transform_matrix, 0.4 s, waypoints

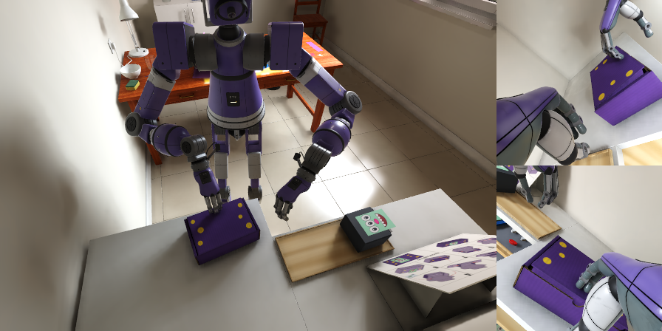R 400 -65 897, 7 3 -100, 91 40 7, 68, tips 15 2 125, 21 84 125, 4 86 125, -13 85 122. L 467 184 925, 32 -6 -94, -56 79 -24, 14, tips 15 -32 124, 21 -61 125, 4 -61 125, -12 -62 122. Base. Camera 893 65 1644, -67 -1 -75, 0 100 -1
right matrix: -0.400 0.914 0.068 0.400 0.916 0.400 0.025 -0.065 -0.004 0.072 -0.997 0.897; gripper: 0.068; thumb: 0.015 0.002 0.125; index: 0.021 0.084 0.125; middle: 0.004 0.086 0.125; ring: -0.013 0.085 0.122
left matrix: -0.762 -0.561 0.323 0.467 -0.608 0.791 -0.060 0.184 -0.221 -0.242 -0.945 0.925; gripper: 0.014; thumb: 0.015 -0.032 0.124; index: 0.021 -0.061 0.125; middle: 0.004 -0.061 0.125; ring: -0.012 -0.062 0.122
base: 0.000 0.000 0.000

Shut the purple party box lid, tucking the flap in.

right matrix: -0.400 0.914 0.068 0.400 0.916 0.399 0.025 -0.065 -0.004 0.072 -0.997 0.875; gripper: 0.034; thumb: 0.016 0.030 0.123; index: 0.021 0.070 0.124; middle: 0.004 0.077 0.124
left matrix: -0.768 -0.554 0.322 0.467 -0.601 0.797 -0.063 0.183 -0.221 -0.242 -0.945 0.924; index: 0.021 -0.062 0.125
